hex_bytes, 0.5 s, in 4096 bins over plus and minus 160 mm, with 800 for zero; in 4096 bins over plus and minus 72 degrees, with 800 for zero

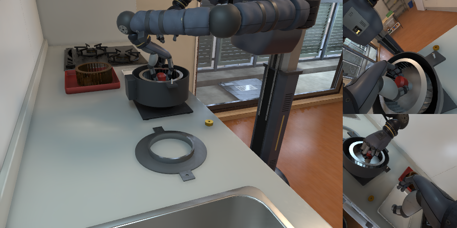R -9 249 1163, 0 100 0, -85 0 -52, 46, tips 15 16 124, 24 77 125, 7 77 125, -10 40 66, -22 39 60. L -33 335 916, 1 100 0, -93 1 -36, 26, tips 22 -27 124, 24 -68 125, 5 -68 125, -10 -43 56, -22 -42 51. Base. Camera 454, 1 47 88, 100 -2 0

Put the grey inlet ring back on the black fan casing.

8008008008008008008468008008008008008008008008008008008008008008008008008007F67F67F6B0989D99E89C81471A83F7F5726851800800800800800800800800800
